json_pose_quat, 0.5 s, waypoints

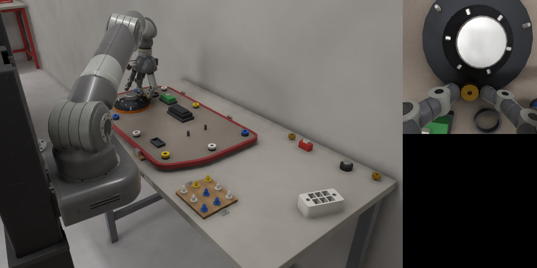R 453 625 928, -9 -1 -100, -23 97 1, 29, tips 0 -27 176, 30 108 170, 0 25 178, -30 100 174. Base. Camera -54 -757 1516, 43 76 -48, 86 -51 -2
{"arm": {"position": [0.453, 0.625, 0.928], "rotation": [0.045, 0.115, -0.992, -0.002], "gripper": 0.029, "thumb": [0.000, -0.027, 0.176], "index": [0.030, 0.108, 0.170], "middle": [0.000, 0.025, 0.178], "ring": [-0.030, 0.100, 0.174]}, "base": [0.000, 0.000, 0.000]}

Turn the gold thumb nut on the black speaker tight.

{"arm": {"position": [0.454, 0.624, 0.927], "rotation": [0.045, 0.113, -0.993, -0.002], "gripper": 0.007, "thumb": [0.000, -0.022, 0.176], "index": [0.030, 0.125, 0.157], "middle": [0.000, 0.019, 0.178], "ring": [-0.030, 0.125, 0.157]}}
